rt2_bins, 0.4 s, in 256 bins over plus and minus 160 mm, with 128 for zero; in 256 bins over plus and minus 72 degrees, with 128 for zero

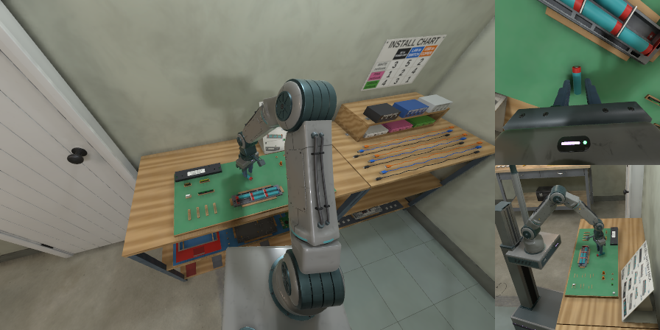R 529 137 63, 1 -1 -100, -73 69 -1, 28. Base. Camera 3 148 720, 66 -1 -75, -2 -100 0

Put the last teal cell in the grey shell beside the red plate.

0 130 129 126 128 129 124 191 128 128 128
